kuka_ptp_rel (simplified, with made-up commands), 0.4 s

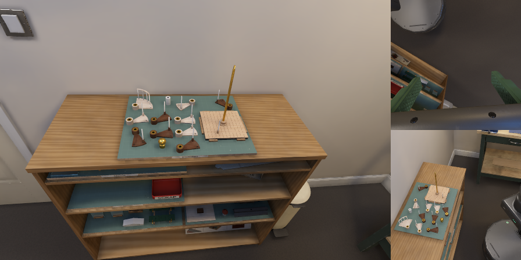R joints -60 19 78 0 83 60, 339 352 1159, 0 0 -100, 0 100 0, 110. Torso joints 474. Base. Camera 255 161 1409, 48 -56 -67, -71 -70 7

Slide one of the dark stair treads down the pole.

PTP_REL {A1 0.15, A2 -0.04, A3 -0.03, A4 0.03, A5 0.11, A6 -0.16}
SET_base({forward 9.0, left -4.0, turn_left 0.00})
